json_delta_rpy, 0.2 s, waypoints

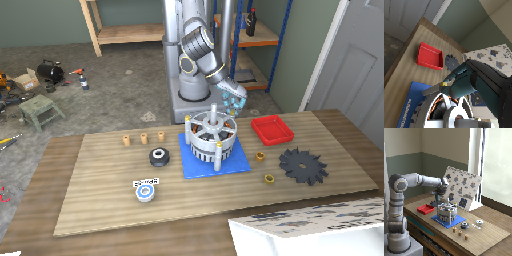R 418 59 129, -2 -2 -100, 45 89 -3, 1, tips 13 30 104, 13 51 106, 6 38 53. Base. Camera 913 -127 527, -74 10 -67, 14 99 -1

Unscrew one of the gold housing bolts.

{"arm": {"position": {"x": 1.3, "y": 1.0, "z": 0.4}, "rotation": {"roll": 1.2, "pitch": -1.0, "yaw": 28.5}, "grip": 0.00, "thumb": {"thumb_x": 0.4, "thumb_y": 10.2, "thumb_z": -3.6}, "index": {"index_x": 1.9, "index_y": -12.5, "index_z": -4.0}, "middle": {"middle_x": 0.0, "middle_y": 0.2, "middle_z": -0.5}}, "base": {"forward": -0.2, "left": -0.2, "turn_left": 0.0}}
